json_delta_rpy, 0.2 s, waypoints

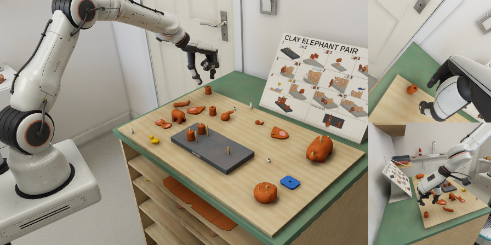R 786 248 104, 5 -17 -99, 100 8 3, 25, tips 22 34 176, 22 99 178, 9 62 105, -14 57 94, -30 55 84. Base. Camera 74 -935 730, 38 77 -52, 86 -50 -11

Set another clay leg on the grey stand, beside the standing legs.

{"arm": {"position": {"x": 18.7, "y": 6.2, "z": -16.4}, "rotation": {"roll": 7.7, "pitch": 1.7, "yaw": -3.4}, "thumb": {"thumb_x": 0.1, "thumb_y": 0.0, "thumb_z": 0.0}, "index": {"index_x": 0.0, "index_y": -0.3, "index_z": -0.1}, "middle": {"middle_x": -0.3, "middle_y": 0.6, "middle_z": -0.3}, "ring": {"ring_x": -0.1, "ring_y": -0.6, "ring_z": -0.5}, "little": {"little_x": 0.6, "little_y": 0.1, "little_z": 0.0}}}
